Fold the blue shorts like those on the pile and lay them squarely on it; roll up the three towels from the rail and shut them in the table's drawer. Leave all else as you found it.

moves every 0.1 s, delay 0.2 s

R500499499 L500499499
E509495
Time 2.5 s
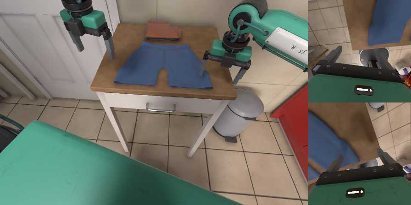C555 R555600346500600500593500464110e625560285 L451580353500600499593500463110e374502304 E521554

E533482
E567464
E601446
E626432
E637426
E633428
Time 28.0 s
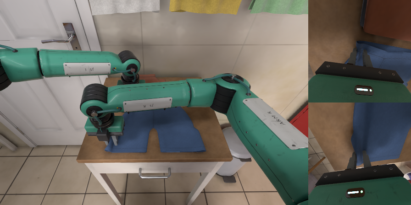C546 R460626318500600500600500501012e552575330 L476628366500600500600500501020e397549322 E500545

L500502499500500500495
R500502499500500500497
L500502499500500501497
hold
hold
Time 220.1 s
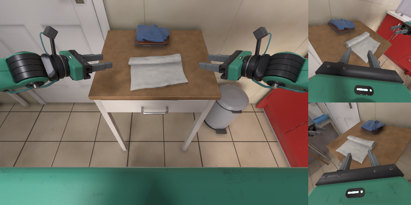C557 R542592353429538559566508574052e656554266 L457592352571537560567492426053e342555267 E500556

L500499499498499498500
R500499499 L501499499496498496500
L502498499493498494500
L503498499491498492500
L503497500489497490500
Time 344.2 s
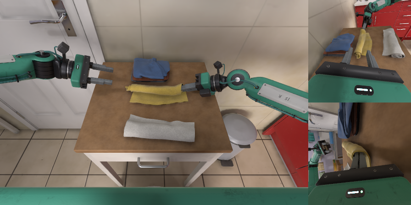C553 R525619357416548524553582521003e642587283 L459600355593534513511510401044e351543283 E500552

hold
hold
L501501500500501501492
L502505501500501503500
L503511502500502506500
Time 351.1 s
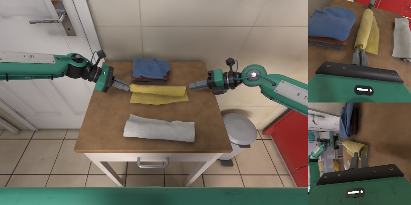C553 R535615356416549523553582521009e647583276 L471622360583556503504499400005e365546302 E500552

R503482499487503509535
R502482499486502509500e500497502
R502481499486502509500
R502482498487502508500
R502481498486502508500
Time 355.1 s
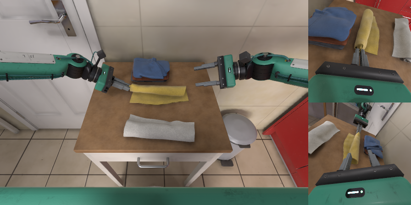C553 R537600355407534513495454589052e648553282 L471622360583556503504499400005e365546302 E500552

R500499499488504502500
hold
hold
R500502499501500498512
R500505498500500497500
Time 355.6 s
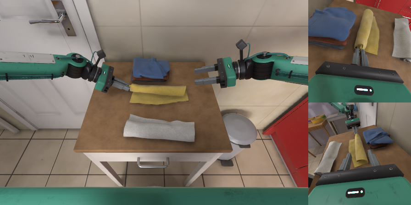C553 R537600355407534512513501599052e647548283 L471622360583556503504499400005e365546302 E500552

R500510498500500495500
R501516498499501493500
R501519498499502492500
R500521497499502492500
R500520498499502492500
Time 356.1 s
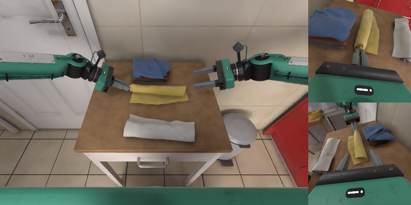C553 R537606355410542513514500599064e645545285 L471622360583556503504499400005e365546302 E500552

R499519499499502492500
R495517499499502493500
R489516499499503495500e489498515
R485514500499503496500e489502516
R482510500e486500518
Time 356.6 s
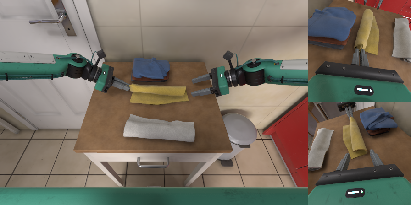C553 R536615355416552515518500598064e642542289 L471622360583556503504499400005e365546302 E500552

R482506501e488500516
R484504501500500499500e489502514
R488501501e492501510
R493500500
hold
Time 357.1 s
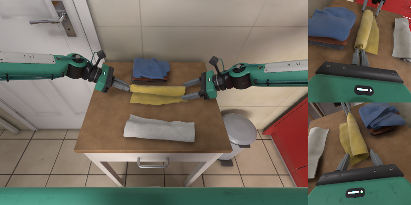C553 R527621355419556516520500598064e636543297 L471622360583556503504499400005e365546302 E500552

R499499499
hold
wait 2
R499500500500500500460
R498500500500500500460
R498500500500500500460
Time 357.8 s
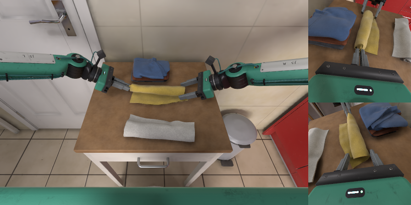C553 R526621355419556517520500598064e635542298 L471622360583556503504499400005e365546302 E500552

R499500499500500500490
R500500499500500500493
R500499499500500500490
R500499499500500500490
R500499499500500500494
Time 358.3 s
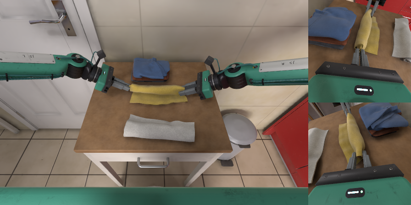C553 R525622356419556516520500598020e635543299 L471622360583556503504499400005e365546302 E500552

R500500499500500500494
R500499499500500500494
hold
R500499499500500500495
R500500499500500500495
R500500499500500500495
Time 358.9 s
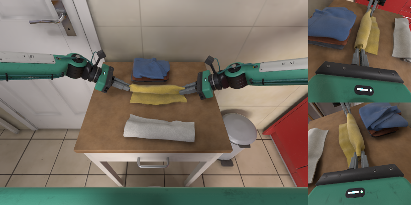C553 R525622356419556516520500598009e635543299 L471622360583556503504499400005e365546302 E500552

R500500499501500500495
hold
R500499499500500500500
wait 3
L500498499
R499497500500499500500 L500497498
R500494501501498500500 L500495497501499500500
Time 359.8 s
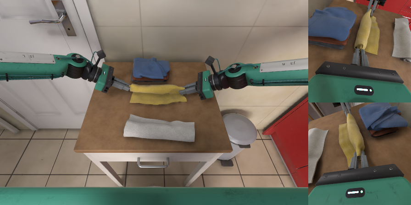C553 R526622356419556517520500598009e635543298 L471622360583556503504499400005e365546302 E500552

R500492502501496500500 L500493497
R500491502502496500500 L499491497502498499500
R500489502503495500500 L500490497503499499500
R500489502504495500500 L500490496504499499500
R500489501505495501500 L500490496505500499500
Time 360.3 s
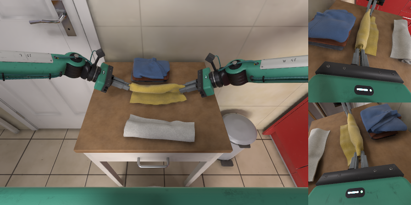C553 R525619357418555514515498599009e635542298 L471619359583555506506501400005e363544300 E500552

R500490500505495501500 L500491496506500499500
R500490500506495501500 L500491498506500499500
R500490500507496501500 L500491498506500499500
R500491499507496501500 L500491498507501499500
R500491499509496501500 L500491498510502499500
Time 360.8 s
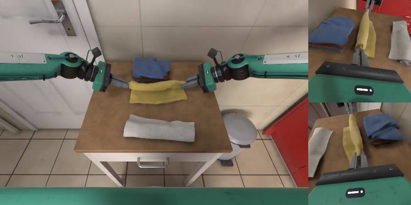C553 R525614358416554511507490599009e636542297 L471615358584553511507509401005e361544297 E500552

R500491499512496501500 L500491497512503499500
R500491498514496501500 L500491498514503499500
R500491498515496501500 L500491498516504500500
R500491498517496501500 L500492498517505500500
R500491498518496500500 L500491498518505500500
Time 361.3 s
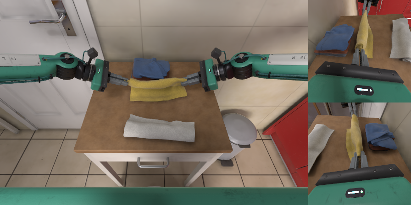C553 R525609358414549516500470595008e640546293 L471610357585549518503530405005e357546293 E500552

R501492498519496500500 L500492498519505499500
R500493497519495500500 L500493498519505500500
R500493498519496500500 L500494499518505500500
R500494499518496499500 L500494499518505501500
R500495499517496499500 L500495498517505501500
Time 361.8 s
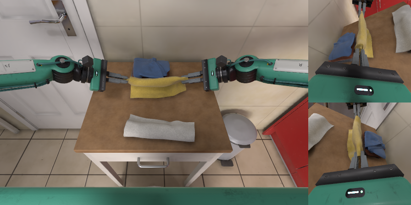C553 R525605357413542524493441580008e644552289 L471607357587542525494559419005e353553288 E500552

R501495499516495499500 L500495498517505500500
R501495498515496500500 L500495499516504500500
R500496499516496500500 L500496499516504500500
R500496499516496500500 L500495499516504500500
R500496499516496500500 L500496498516504500500
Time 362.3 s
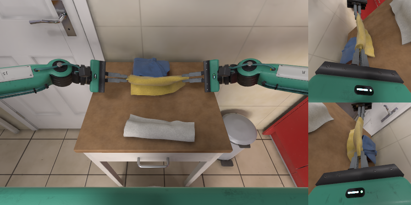C553 R526603357411536528487422561008e646558286 L471605357589536529488578439005e352559285 E500552

R500496498516497500500 L500496498516503500500
R500497498516497499500 L500497498516503500500
R500497498516497499500 L500496499516503500500
R500497499516497499500 L500497499516503501500
R500497499516497499500 L500497499516503501500
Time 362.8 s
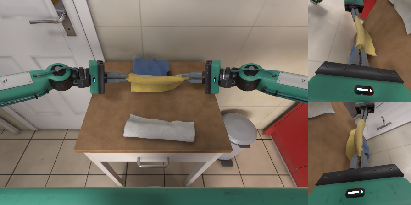C553 R525602357409528532483407533008e648568282 L471603356591527532484593467005e350570281 E500552

R500497499515497498500 L500497499515503502500
R500498499509498499500 L500498499510502501500
hold
R500499499
hold
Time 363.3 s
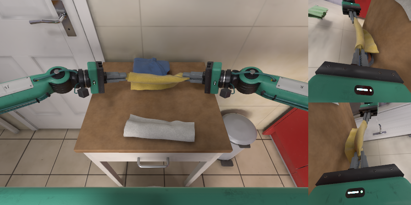C553 R526601357408522533480403511008e648574280 L471602356592522534481597489005e350576279 E500552

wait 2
R500499499507498498500 L500499499506502502500
R500499499513497497500 L500499499513503503500
R500499498516496496500 L500499499516503504500
R500499498515496496500 L500499498516503504500
R500499499515496496500 L500498498515504504500
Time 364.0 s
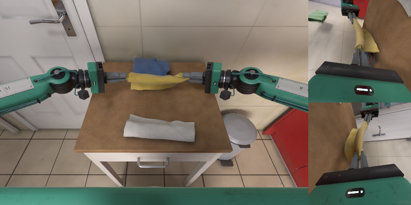C553 R525601357408521533478402502008e648576279 L471602356592521533478598498005e350577279 E500552

R500499499516496496500 L500499498515505504500
R500499499516495496500 L500499499516505504500
R500499499515495496500 L500500499516505504500
R500500498515494495500 L500500499516506504500
R500500498515494495500 L500499499515506504500
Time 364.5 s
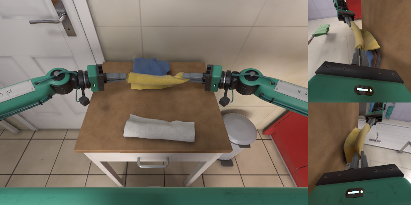C553 R525601356407519531472409470007e647582278 L471602356593519532471591529005e351583277 E500552

R500499499516494496500 L500499499515506504500
R500499499516494496500 L500499499516506504500
R500500499516493496500 L500500499516506504500
R500500498516493496500 L500500499516506503500
R500500499515494497500 L500499499516506503500
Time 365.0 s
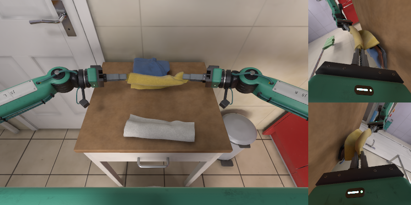C553 R525601356405518527470421446007e646586277 L471602356595518527470579553005e352587277 E500552

R500499499515494497500 L500500498516506503500
R500500498516494496500 L499500498516506504500
R501500498516494496500 L500500499516506504500
R501500499516494496500 L500500499516506504500
R500501499516493496500 L500501498516506503500
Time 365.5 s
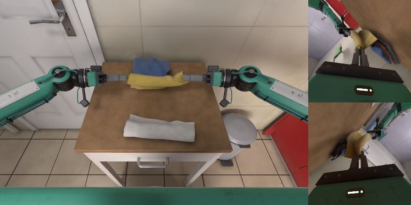C553 R525602356404517521473441424007e644591277 L471603356596517522472559576005e354592277 E500552

R500501498516493496500 L499501499516507504500
R500501498516493496500 L499501499516507504500
R501501499516493495500e497502504 L500501499516507504500
R501502499516493495500 L500502498516507504500
R500502499516493495500 L499502499516507505500e503500505
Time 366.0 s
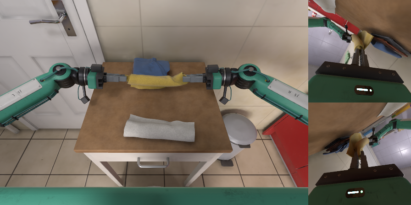C553 R525603356403519514481470407007e642595279 L471604356597519515480530593005e357596278 E500552

R500503499516493496500 L499502499516507505500
R501502499516492495500 L499502499516507504500
R501503498516492495500 L500502498516508504500
R500502498515492496500 L499502498515507504500
R500502499512493497500 L499502499513506504500
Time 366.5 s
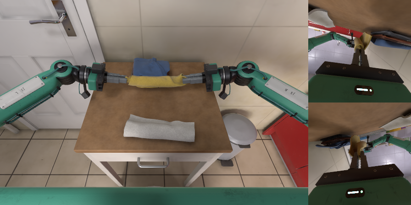C553 R525604356403523508491497400007e640596280 L471606355597523509490504599005e358597280 E500552

R501501499509495497500 L499502499509505503500
R501500499506497498500 L500500499505503501500
L500499499503501500500
hold
hold
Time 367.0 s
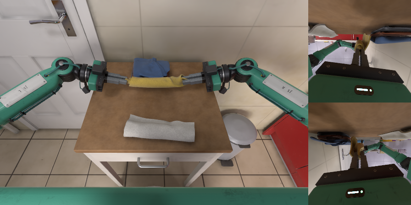C553 R525606355404527503502517401007e638598282 L471607355596527504500484599005e360598282 E500552

hold
hold
hold
hold
R501499499502499499500 L499499499502501501500
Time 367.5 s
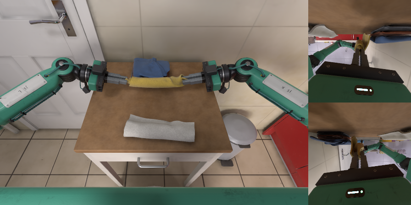C553 R525606355404527503502516401007e638597282 L471607355596527504500484599005e360598282 E500552

R501499498504499499500 L499499499504502501500
R500499498507498499500 L500499499508503501500
R500499498510497499500 L500499498512503501500
R500499499512496498500 L499499498514504502500
R500499498514495498500 L499499498516505502500
R500499498515495498500 L500499498517506502500
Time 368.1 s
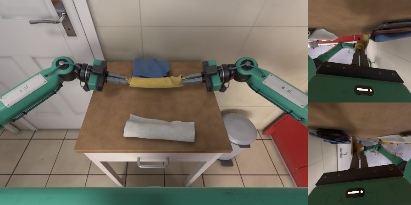C553 R525606355404528503504525403007e638598282 L471607355596528504504473596005e360599282 E500552

R500500498514495498500 L500499498517506502500
R500499498514495497500 L499498498517506502500
R500499498515495497500e499499503 L499499498517506502500
R500499498515495498500 L500499498517506502500
R501499499514495498500 L500499498517506502500
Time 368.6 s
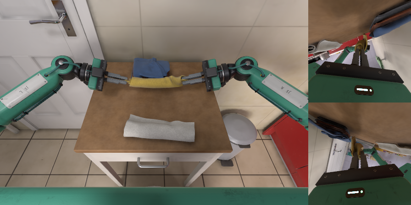C553 R525606355405531502514548413007e637599282 L471607355595531503515447584005e361601282 E500552

R501499499514494497500 L500499498517506503500e502499503
R500499498515494497500 L500499498516506503500
R500500498515494497500 L499500499517507503500
R500501498514494497500 L499501498517507502500
R501501499514494497500 L499501498517507502500
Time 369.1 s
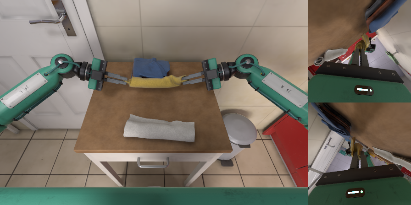C553 R525606354406534501525570433007e637600283 L471607354594535502527424560005e362602282 E500552

R501501498515494497500 L500502498516507503500
R500502498515494497500 L500502499516507503500
R500503498514494497500 L500503499517507503500
R500504498514493496500 L500504498516507504500
R500504498514493496500 L500504498516508504500
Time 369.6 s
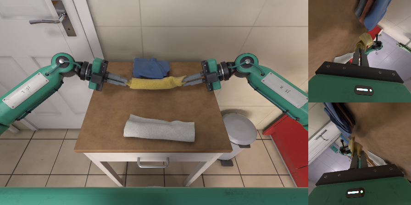C553 R525607354408538501534582453007e636600283 L471608354592538501536413534005e363603283 E500552

R500504498514493496500 L500504498516508504500
R500505499514493496500 L500505499516508503500
R500505499513493497500 L500504499515507503500
R500504499511494497500 L499504499513507503500
R501502498508496498500 L499502498509505502500
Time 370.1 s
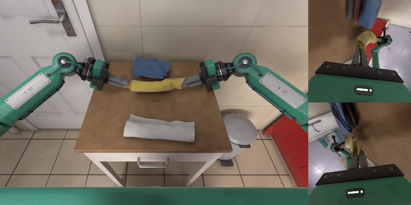C553 R525610354410545500544588482007e635602284 L471611353590544500544410500005e364604283 E500552

R500501498505498498500 L500501498506503501500
R500500499503499499500 L500500499503501501500
hold
hold
hold
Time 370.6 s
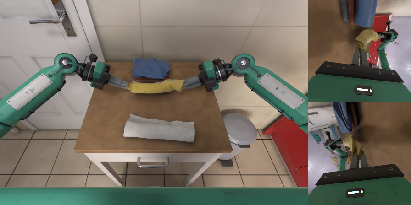C553 R525611353412547500547588493007e634602284 L471612353588547501547413486005e365604283 E500552

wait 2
R501501499 L500501499
R501503499499500499500 L500503499
R500505500498501499500 L500505499500500501500
R500507500497502498500 L499507500e500499501
R500509500497502498500 L499510501500500501500
R500510501497502498500e499498503 L500510501499500501500
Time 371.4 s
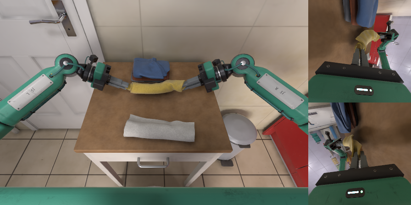C553 R525613353412548499547588491007e634602284 L471614353588548500547413487005e364605283 E500552

R500510503498502498500 L500510502
R501509504498501498500 L500509503499499501500
R500508504498501498500 L500508505
R500506505498501498500 L500507506
R500505506498502498500 L500505507499500500500
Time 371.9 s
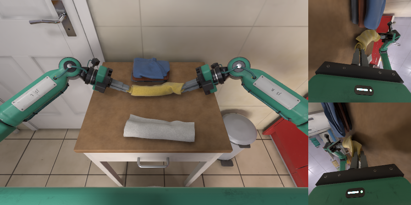C553 R525618355413550500550586485007e634602285 L471619355587548500548413489005e365606283 E500552

R500505507498502498500 L500504507
R500504507 L500502507500499500500
R501502507499501499500 L501501506
R500500505499501499500 L501500505
R500500503 L500500503500500501500
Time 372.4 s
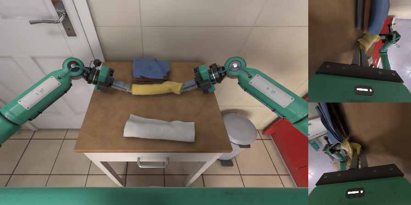C553 R525621359415552500551584481007e631602287 L471622359588548500548413491005e368607285 E500552

R500500501499500499500 L500499501
hold
hold
L500500499500500500500
R500500499500500500511
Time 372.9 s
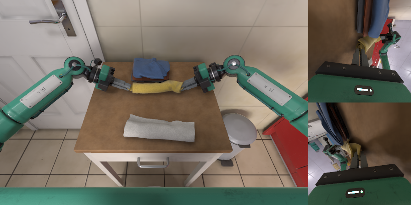C553 R525621360415553499552583480007e631602288 L471622360587549500549413491005e369607286 E500552

R500499499
R501498499
R501497499
R501497499
R501497499
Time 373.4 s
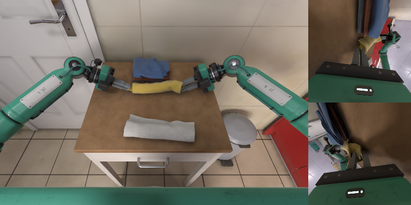C553 R525621360415553499552583480018e631602288 L471622360588548500548413492005e369607286 E500552

R502497499
R503498499
R504498499
R506498499
R508497499
